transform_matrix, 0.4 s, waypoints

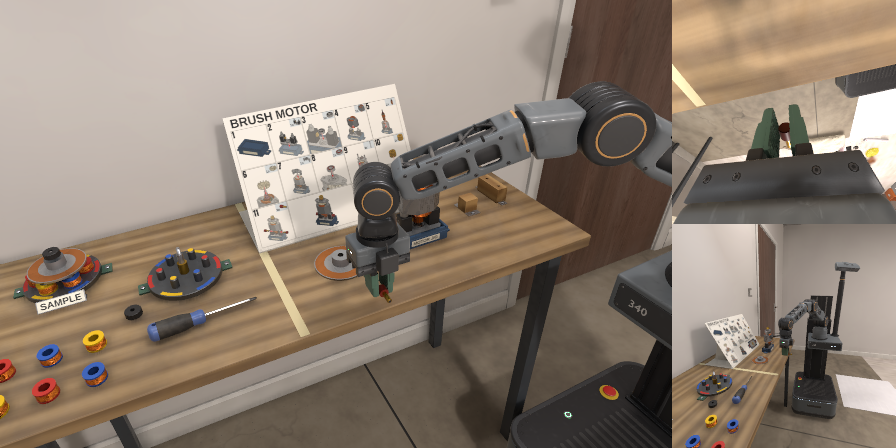R 602 -253 73, -1 1 -100, -100 8 1, 15. Base. Camera 913 313 634, -32 -77 -56, -90 42 -6
matrix: -0.081 -0.997 -0.011 0.602 -0.997 0.081 0.011 -0.253 -0.010 0.012 -1.000 0.073; gripper: 0.015
base: 0.000 0.000 0.000

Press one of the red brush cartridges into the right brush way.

matrix: 0.271 -0.941 -0.203 0.567 -0.948 -0.224 -0.225 -0.269 0.166 0.253 -0.953 0.082; gripper: 0.000
